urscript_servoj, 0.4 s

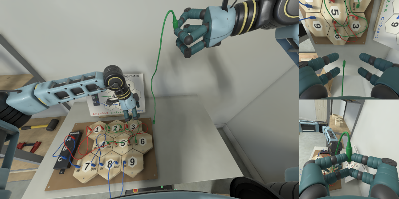R joints 90 68 -54 116 130 -53 52, 436 -95 580, 30 91 -30, 93 -21 30, 5, tips 18 -10 107, 19 11 107, -19 5 107, -19 -5 107. L joints 89 36 -87 110 -87 80 74, 422 38 252, 0 -22 -97, 100 0 0, 40, tips 19 28 112, 19 -28 112, -19 -28 112, -19 27 112. Torso joints 772. Base. Head -5 48. Camera 132 -8 670, 67 -6 -74, -9 -100 0
servoj([1.5757, 1.1812, -0.9395, 2.0245, 2.2692, -0.9175, 0.9077]) # right
rq_move(244) # right
set_thumb([0.018, -0.010, 0.107]) # right
set_index([0.019, 0.011, 0.107]) # right
set_middle([-0.019, 0.005, 0.107]) # right
set_ring([-0.019, -0.005, 0.107]) # right
servoj([1.5461, 0.6224, -1.5195, 1.9170, -1.5136, 1.3949, 1.2852]) # left
rq_move(165) # left
set_thumb([0.019, 0.028, 0.112]) # left
set_index([0.019, -0.028, 0.112]) # left
set_middle([-0.019, -0.028, 0.112]) # left
set_ring([-0.019, 0.027, 0.112]) # left
set_torso([0.772])
set_base([0.000, 0.000, 0.0000])
set_head([-0.0868, 0.8370])

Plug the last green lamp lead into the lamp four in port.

servoj([1.5775, 1.1743, -0.9432, 2.0281, 2.2599, -0.9110, 0.9170]) # right
rq_move(255) # right
set_thumb([0.018, -0.004, 0.104]) # right
set_index([0.019, 0.001, 0.100]) # right
set_middle([-0.019, -0.004, 0.099]) # right
set_ring([-0.019, 0.004, 0.099]) # right
servoj([1.5301, 0.5953, -1.5350, 1.9074, -1.5382, 1.3758, 1.3014]) # left
rq_move(174) # left
set_thumb([0.019, 0.027, 0.111]) # left
set_index([0.019, -0.026, 0.111]) # left
set_middle([-0.019, -0.026, 0.111]) # left
set_ring([-0.019, 0.025, 0.111]) # left
set_base([0.000, 0.000, -0.0001])
